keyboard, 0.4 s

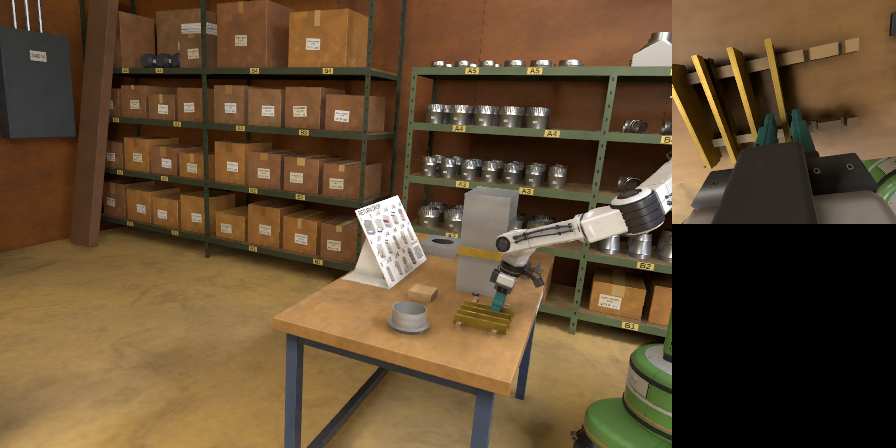R 523 574 1420, -19 98 10, 47 0 88, 23. Base. Camera 604, 1 22 97, 100 -4 0

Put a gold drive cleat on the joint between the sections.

> f4 x23
